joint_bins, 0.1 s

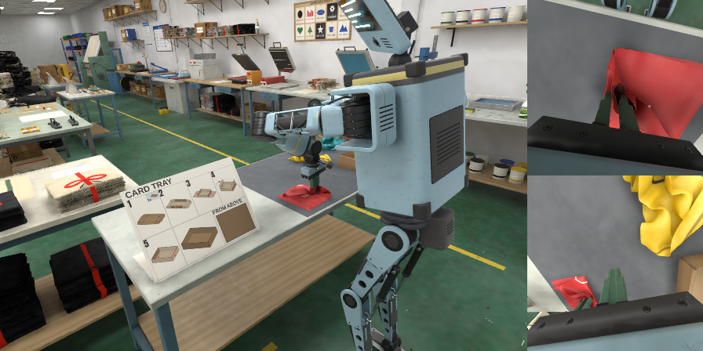R joints 78 26 -66 72 -103 92 41, 543 -160 948, -8 17 -98, -1 -99 -17, 0. L joints 92 18 -117 104 73 -55 -89, 356 26 833, 0 -15 -99, 1 99 -15, 14. Torso joints 505. Base. Camera -513 1046 1474, 71 -58 -40, -65 -76 -5

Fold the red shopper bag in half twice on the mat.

128 128 128 128 128 128 128 0 128 128 128 128 128 128 128 43 128 128 128 128
